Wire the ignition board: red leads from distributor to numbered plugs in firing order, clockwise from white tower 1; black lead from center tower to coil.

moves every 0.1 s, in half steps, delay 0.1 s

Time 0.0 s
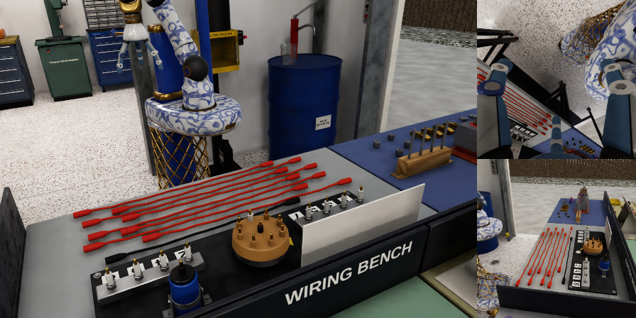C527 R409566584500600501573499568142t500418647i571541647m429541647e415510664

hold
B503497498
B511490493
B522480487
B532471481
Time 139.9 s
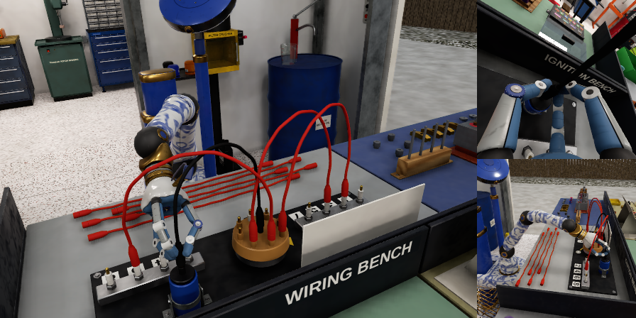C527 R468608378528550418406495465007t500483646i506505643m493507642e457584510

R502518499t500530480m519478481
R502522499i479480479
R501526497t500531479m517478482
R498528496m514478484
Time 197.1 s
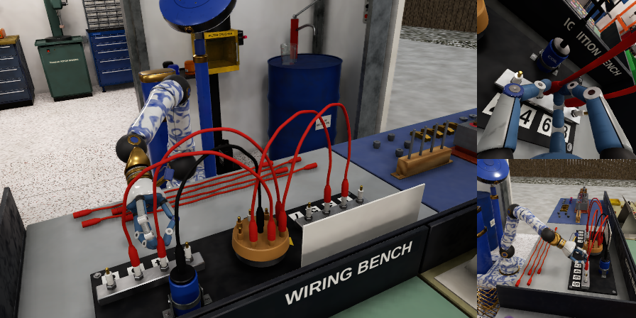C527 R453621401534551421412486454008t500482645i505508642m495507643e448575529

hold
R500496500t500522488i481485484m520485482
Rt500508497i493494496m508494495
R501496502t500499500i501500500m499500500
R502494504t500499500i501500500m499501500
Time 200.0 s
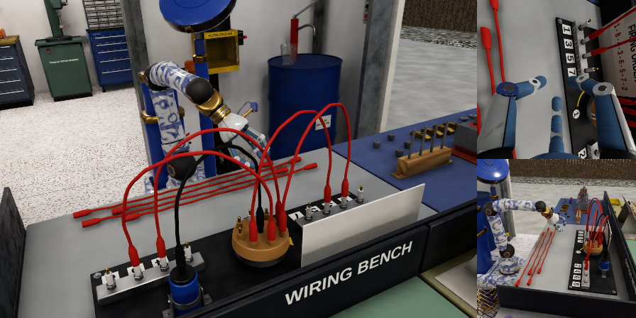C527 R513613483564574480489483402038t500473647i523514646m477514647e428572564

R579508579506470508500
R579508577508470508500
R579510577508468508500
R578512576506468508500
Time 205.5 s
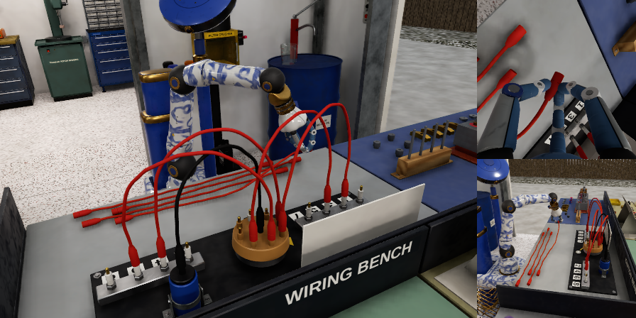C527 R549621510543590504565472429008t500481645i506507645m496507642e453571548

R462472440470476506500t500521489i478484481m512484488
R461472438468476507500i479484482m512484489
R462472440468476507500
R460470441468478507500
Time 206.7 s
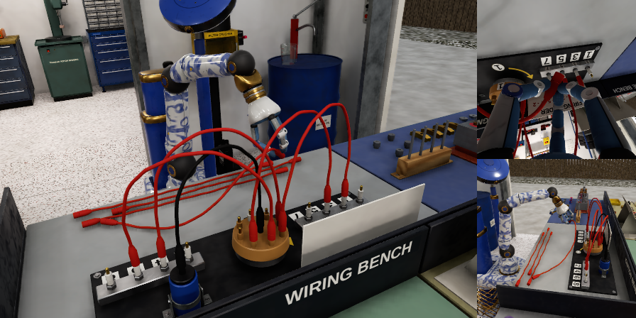C527 R524603470539585465591458498008t500481645i506507645m495507643e446571549

R462478436467476505500
R462484436467478505500
R463488433470478506500t501523488i478483480m513483487
R464492431470476506500t501522489i479483481m512483488
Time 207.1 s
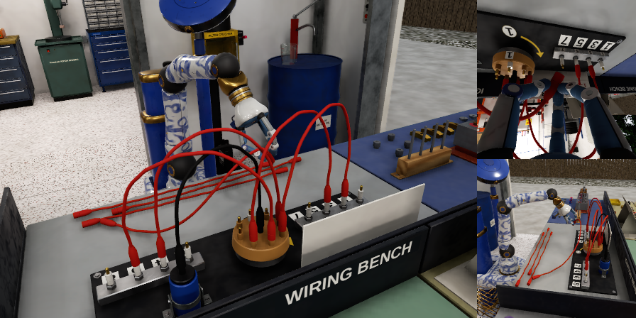C527 R516599457542578454591464523008t500481645i505507645m494507643e444571550

R467498432468476507500t501521489i480483482
R470504430468478507500t501523487i479482480m513483487
R477510430470478506500t501526485i476481477m517482484
R487520434472478505500t501529482i474479472m520481480
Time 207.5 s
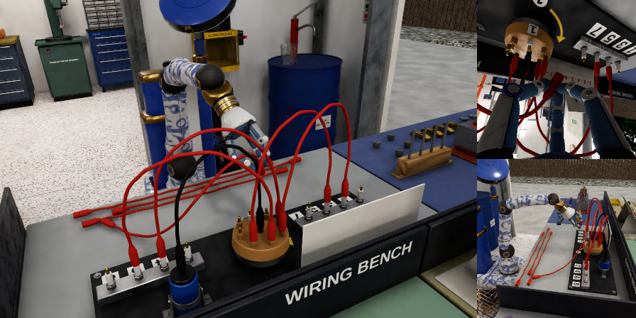C527 R510599441548569446586476545008t500480646i505507645m494506643e444571548

R500528444472478505500t501530481i473478470m521480479
R512536458478484505500t501530481
R516534471484490503500t501529482
R516526482492494501500t501527484i475478473m519481482
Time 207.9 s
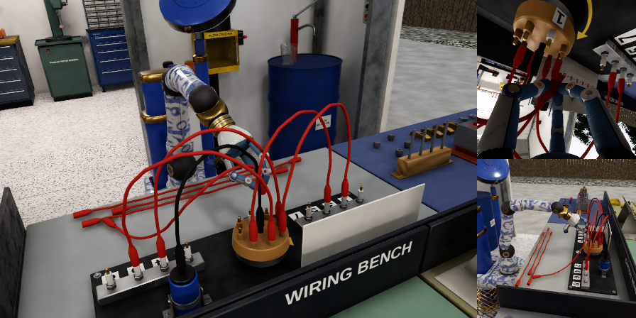C527 R510605430553561442580488559008t500481645i505507645m494506642e447571543

R512518488t501521489i481481481m512484489
R508510494t501521489i482482482m511485490
Rt501522488i480484482m511485489
Rt501522488
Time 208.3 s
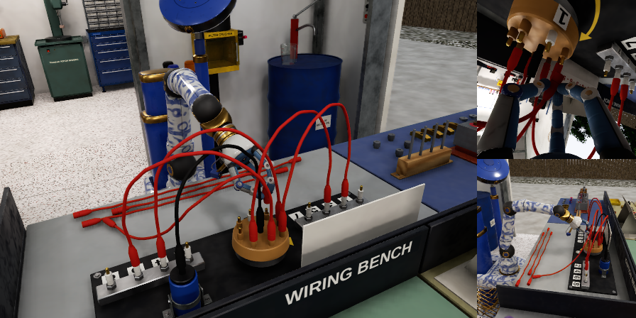C527 R513608428554560441578489561008t500480645i505507645m494506643e449572541

hold
hold
R499502503491494504500
R497504503482488510500
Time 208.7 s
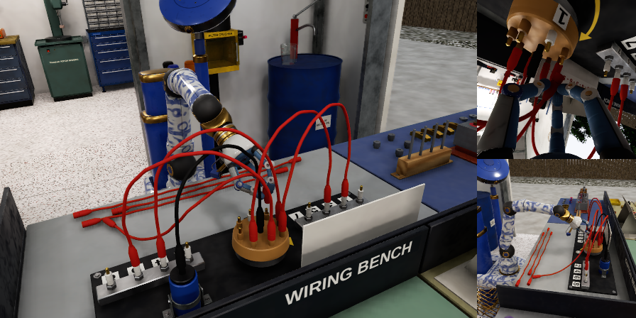C527 R513608428554560441578490561008t500481645i504507644m493506642e449572541

R497504503479486511500
R499506503478486509500
R499506503480486509500
R497506503481488510500
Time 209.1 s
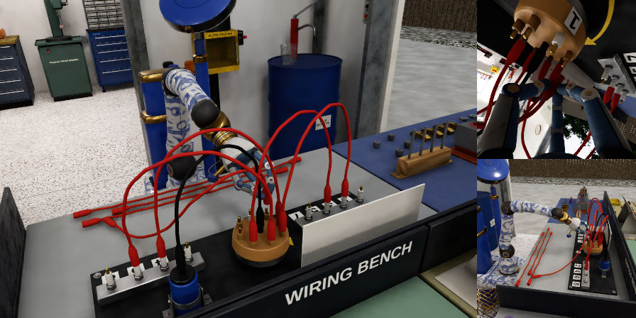C527 R512609429556554438572505570008t500481645i504507644m493506642e447571543

R499504503488492507500
hold
hold
hold
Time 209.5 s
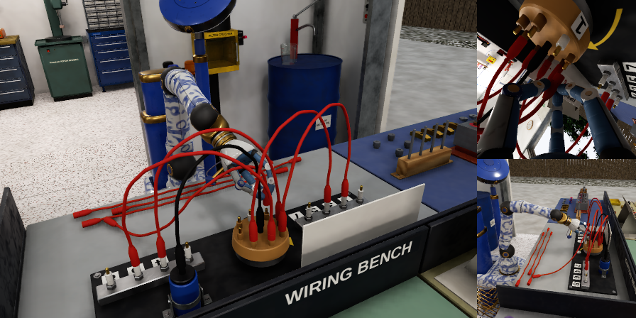C527 R512610429557552437568513572008t500481645i504507644m493506642e446571544

R499502498500498500500
R499508498498498501500
R497510499499498503500
R498510501499498503500
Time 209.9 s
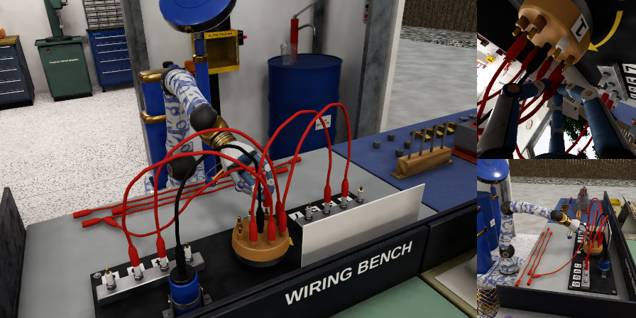C527 R512611429558552437567514573008t500481645i504507644m493506642e446571544

R499510498
R500512500
R500514500
R500512500t501522488i481484482m512486490
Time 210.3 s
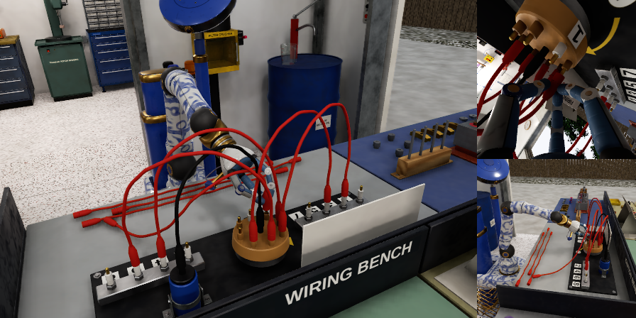C527 R512613429558552437566515573008t500481645i504507644m493506642e447571543

R500514500
R500516500t501524487i480483481m514485489
R500518500t501526485i477481477m518483485
R502520499t501529482i475480473m521482482
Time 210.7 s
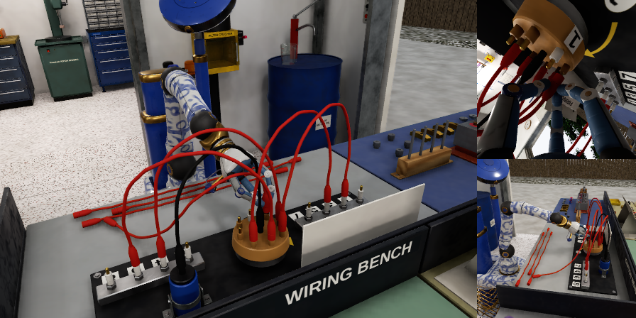C527 R512615429558552437567515573008t500481645i503507644m492505643e447571543

R502522499t501530481i474479472m523482480
R504526498t501530481i475479472m524483480
R504524500503498503500t501530481m525484480
Rt500529482m530486476
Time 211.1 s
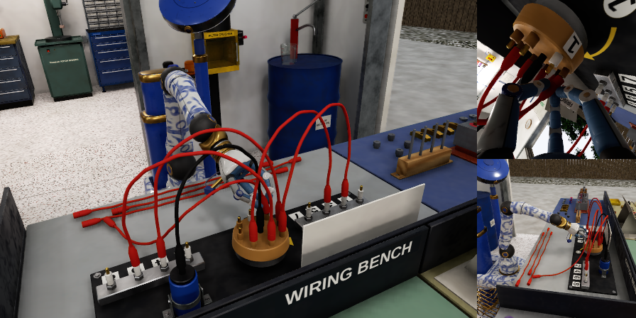C527 R511616429558551436567515573009t500480645i499507642m489503642e447571543

hold
hold
hold
hold
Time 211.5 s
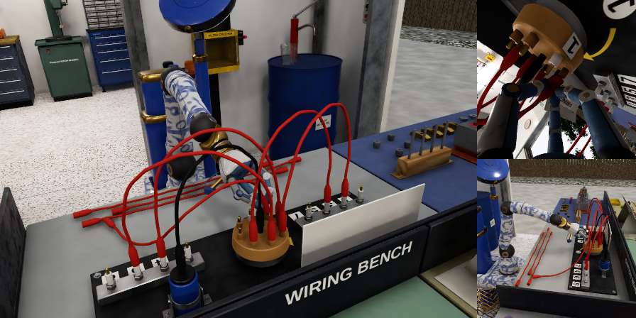C527 R511617429558551436566516573010t500480645i498507642m489503642e447571543

hold
hold
R509518501501500508500
R511518500498500516500
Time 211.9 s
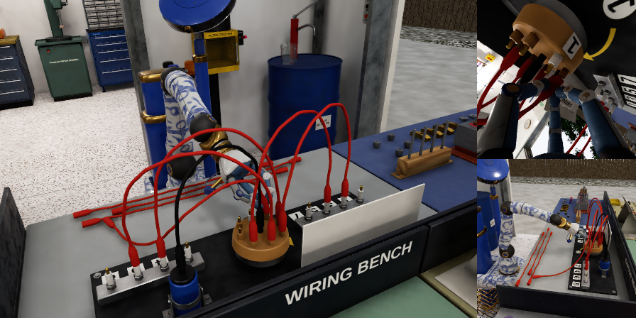C527 R511617429557551436566516573010t500480645i498507642m489503642e447571543

R512520502497498523500
R512518502498498525500
R512516502497500523500
R512516502495500519500
